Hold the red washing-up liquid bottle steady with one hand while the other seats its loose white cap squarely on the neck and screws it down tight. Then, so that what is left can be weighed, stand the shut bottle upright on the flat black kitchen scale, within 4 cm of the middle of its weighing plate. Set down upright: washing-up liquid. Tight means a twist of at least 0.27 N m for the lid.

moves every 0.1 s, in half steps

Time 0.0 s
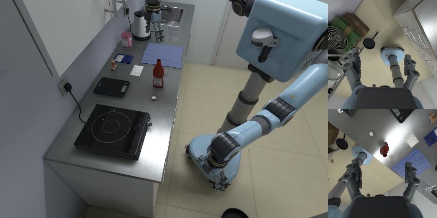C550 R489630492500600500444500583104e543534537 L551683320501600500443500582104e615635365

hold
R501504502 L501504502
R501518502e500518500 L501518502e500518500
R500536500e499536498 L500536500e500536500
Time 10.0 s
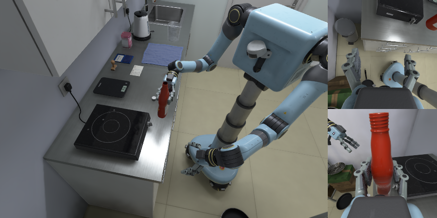C550 R506672410475520405403500525047e583682512 L533691343445576535523473594104e627663368

R513500440502460499500 L484486534504526527500
R515502442500462500500 L485486533504526527500
R515504442500462500500 L485488533507524528500
R516504443502460499500 L486488534507524528500
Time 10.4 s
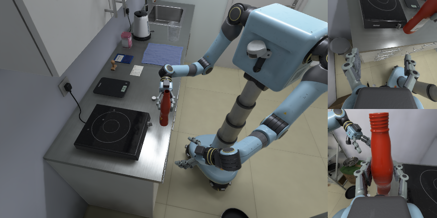C550 R508672398503520402400500497047e573680499 L529689350439562549545477586104e628664369

R516504446502460499500 L486486534504524527500
R515504449500462500500 L486484534504524527500
R515504449500462500500 L488486536504524527500
R517502451503462500500 L490486536504524527500
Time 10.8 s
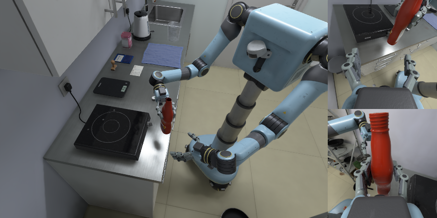C550 R511674387531520407405500469047e562672485 L526686357437548561563486576104e627663369

R519502454503462500500 L490486536504524527500
R520502458503464500500 L492486535504524525500
R518500462501468502500 L494488531505522522500
R515500470501474502500 L494488525504516520500
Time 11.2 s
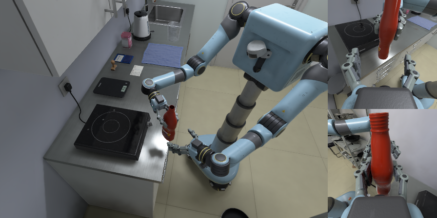C550 R515674378553520418416500446047e552659470 L524683364441535573577496564104e623660369

R514500479501478502500 L498492520503512516500
R508498491 L500494513502508509500
R503496497500496500500
hold
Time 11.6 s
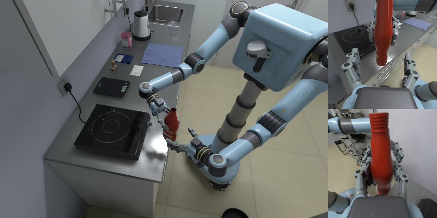C550 R516675376560520422421500439047e548652465 L524682366443531576580500560104e621659368

R500496500500500500500 L501498502
hold
hold
hold
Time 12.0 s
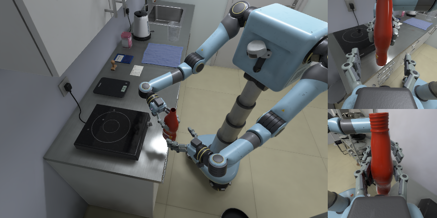C550 R516675375559521422421500439047e548651465 L524682366443531576580500560104e621659368

R503496503
L504498502
hold
hold
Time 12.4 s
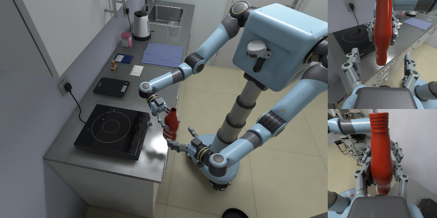C550 R516675376559521422421500439047e548652465 L524682366443531576580500560104e622659369

hold
R501496502 L487506518
L472516538498498501500
R501496502 L462522551
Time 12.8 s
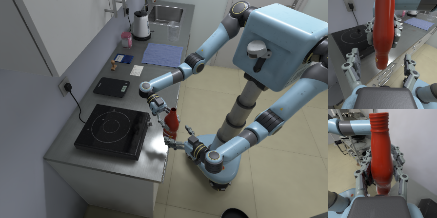C550 R516675376559521422421500439047e548652465 L520685371442531575579500561104e620659371

L462526551
L468520544498500501500
L475516533
L487506518
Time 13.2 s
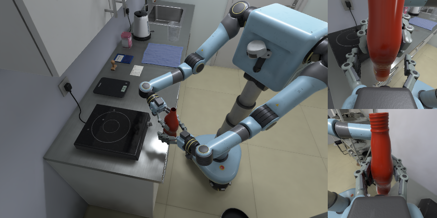C550 R516675376559521422421500439047e548652465 L513689380442531575579501561104e615656375

hold
L503500500
hold
hold
hold
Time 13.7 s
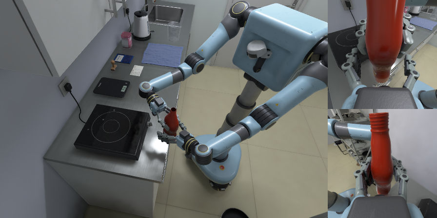C550 R516674376559521422421500439047e548652465 L513689380442531575579501561104e615656376

L501498502501500502460
L503498500501500502460
L502498499500500500460
L500498500500500500460
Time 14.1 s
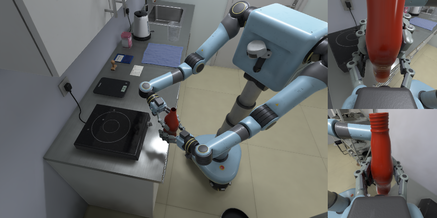C550 R516675376559521422421500439047e548652465 L513689380442530575579501561077e615656376

L501498502500500500460
L501500502500500500460
L501500502500500500460
L501498502500500500490
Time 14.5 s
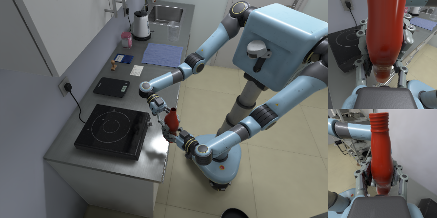C550 R516675376559521422421500439047e548652465 L513689380442530575579501561046e614656375

L501498502500500500490
L501498502500500500490
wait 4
R503498500500500500537
hold
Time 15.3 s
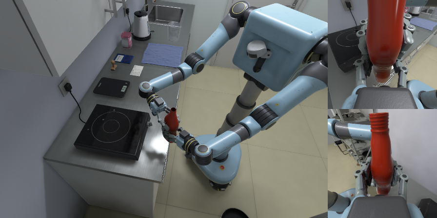C550 R516675376559521422421500439048e548652465 L513689380442530575579501561045e614656376

hold
hold
hold
R501500502
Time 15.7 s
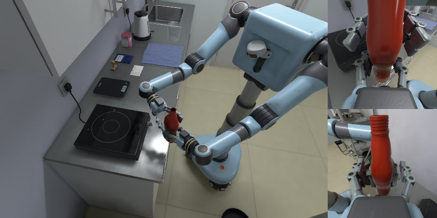C550 R517674376559521422421500439085e548652465 L513690380442531575579501561045e614656376

R493496511
R478488530
R465484552500500503500
R456486569502498506500
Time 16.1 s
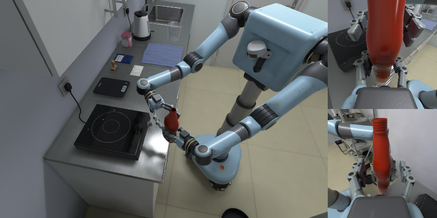C550 R512673381559521422420500439085e546652468 L513689380442530575579501561045e614656376

R459498574507496512500
R469516574515494521500
R480534570518492529500
R483540571520490531500
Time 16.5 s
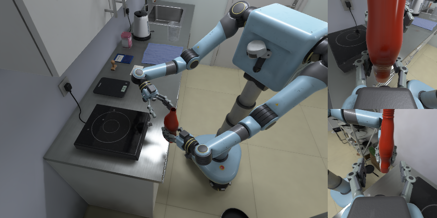C550 R505676397558537427423494436085e542653476 L513689380442530575579501561045e614656376

R484544572520490531500
R485544571520490531500
R487544573520490531500 L499500498497496500500
R487542573520490531500 L492504496497492500500
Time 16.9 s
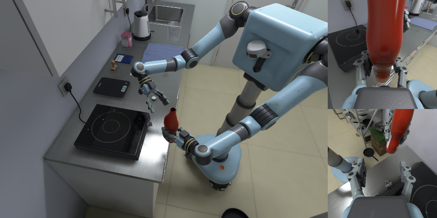C550 R501685412552559438430487429085e543657483 L513690380441531574579501562045e615656376

R485544574520490531500 L484510493494488499500
R487544573520490528500 L477514488493484501500
R487544573521490529500 L473518486492480499500
R488542571521490529500 L473520486492478499500
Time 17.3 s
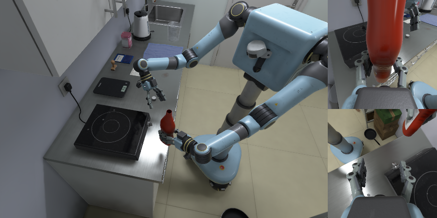C550 R498695428541577451439483423085e546661491 L508693377433535566571504570045e615657377

R488540574523490528500 L473518486492478499500
R489538573523490528500 L473518486492480499500
R491538572523488528500 L470518485492480499500
R491536572523488525500 L472518484492478499500
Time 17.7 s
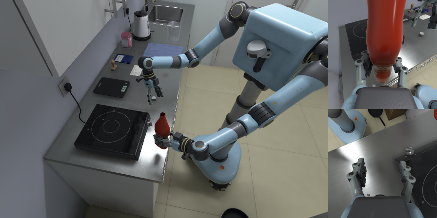C550 R496704443526591468449485415085e550666498 L502698374425539553560508579045e614657380

R493534570524488524500 L476516486492480499500
R494532569526488525500 L481512489494484499500
R495530563524488524500 L487506493496490501500
R497528559525490521500 L495502497497496500500
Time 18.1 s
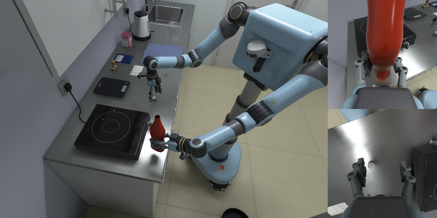C550 R494711458511598486459492409085e556671505 L498702372420542543551511585045e613657381

R497522551522490518500
R498518542517492515500 L503496500
R500512528510494510500
R500504513
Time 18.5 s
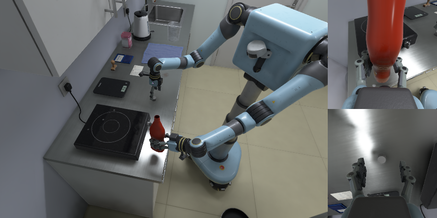C550 R493715467501600499465499406085e560673508 L497702372420542542551512585045e613657382

R500500503501500502500
hold
hold
hold
hold
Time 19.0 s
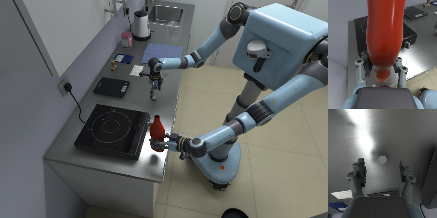C550 R493715467500600500465500406085e560673508 L497702372420542542551511585045e613657382

L500496500
hold
hold
L503496500
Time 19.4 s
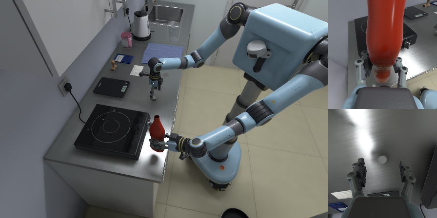C550 R493715467500600500465500406085e560673508 L497702372420542542551511585045e612657382

hold
R503500500
R498512501
R497526503
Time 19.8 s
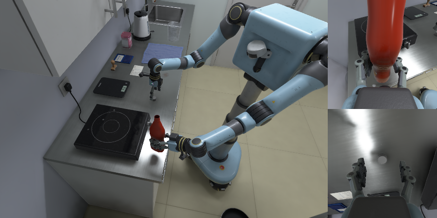C550 R493717467500600500465500406085e560674508 L497701372420542542551511585045e613657382

R497534503
R498536501
R500532500
R503524500
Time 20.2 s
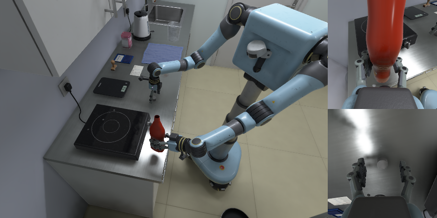C550 R492725467500600500465500406085e561674507 L497702372420542542551511585045e613657382

R503512500
hold
hold
R501498502500500500460
R501498502500500500460
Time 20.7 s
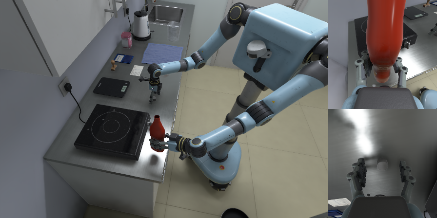C550 R492726467500600500465500406084e562674507 L497702372420542542551511585045e613657382

R501498502500500500460
R500498500500500500460
R500498500500500500460
R503498500500500500460
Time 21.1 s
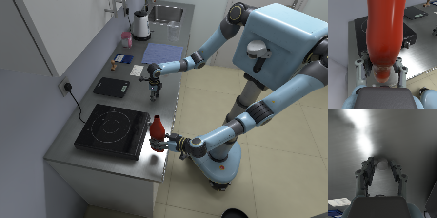C550 R492726467500600500465500406036e562674507 L497702372420542542551511585045e613657382

R503500500500500500464
hold
hold
hold
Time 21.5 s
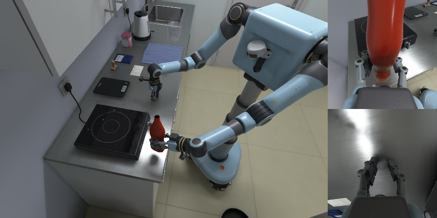C550 R492726467500600500465500406029e562674507 L497701372420542542551511585045e613657382

R500496500
R500476497
R500452490498496501500
R499438467494488505500
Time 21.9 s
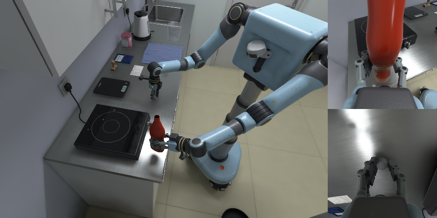C550 R492721466500600499466499406029e561674507 L497702372420542542551511585045e613657382

R498438443491482508500
R498438424489476509500
R497436417489474509500
R498436412486474508500
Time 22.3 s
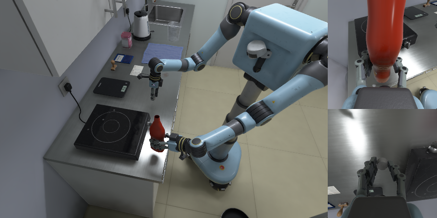C550 R491708451494599491482490402029e560673498 L497702372420542542551511585045e613657382

R498438412486474508500
R499438413488474510500
R501436412488476510500
R504436412488476507500
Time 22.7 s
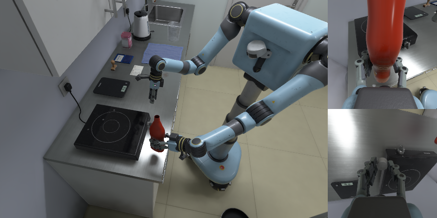C550 R491695433490598481502481402029e558670484 L497702372420542542551511585045e613657382

R505436414488474507500
R507434417489474509500
R510432417489476509500
R514428419489476506500
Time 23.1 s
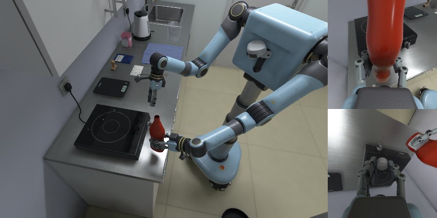C550 R492681414489595471521474406029e557663471 L497702372420542542551511585045e613657382

R517426422491476505500
R521426427494476505500
R523424430495476504500
R527428437495478504500
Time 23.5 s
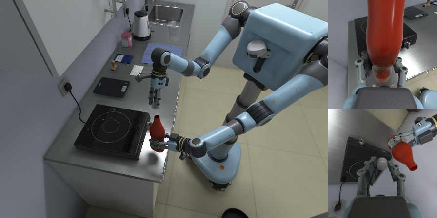C550 R496665398492593465539471413029e555654458 L497702372420542542551511585045e613657382

R526434446496480501500
R523444456496484501500
R518456465498488501500
R511476481498492501500
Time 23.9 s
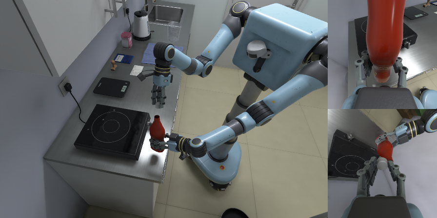C550 R500653388495593462549469419029e555645450 L497702372420542542551511585045e613657382

hold
R501498502
hold
R502500499
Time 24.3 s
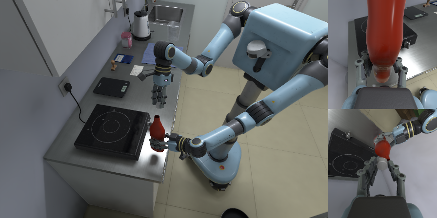C550 R501652387496592462551469420029e555645450 L497702372420542542551511585045e613657382

R501510486497502503500
R499520473491502505500
R497524471491502505500
R496518475
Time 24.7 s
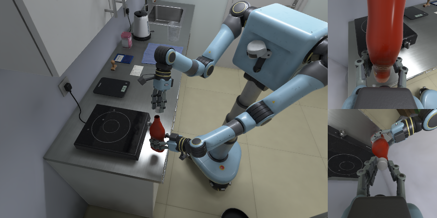C550 R500656382494591458551467420029e557646449 L497702372420542542551511585045e613657382

R495510481497500503500
R495502484
R497500487
R500500490500500500500
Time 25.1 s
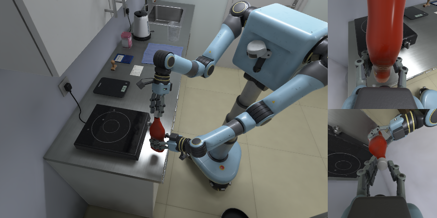C550 R499658378493590457551466421029e557645448 L497702372420542542551511585045e613657382

R501502494506500498500
R500502497510498497500
R500504497516498495500
R502508499519498492500
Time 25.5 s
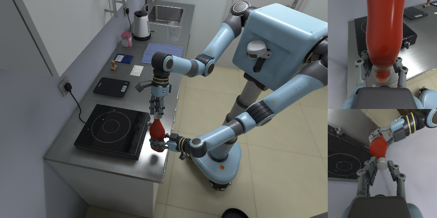C550 R499659377496593464551471419029e555640446 L497702372420542542551511586045e613657382

R502508499522498492500
R502510499524498491500
R502508499522498492500
R503508500518498493500
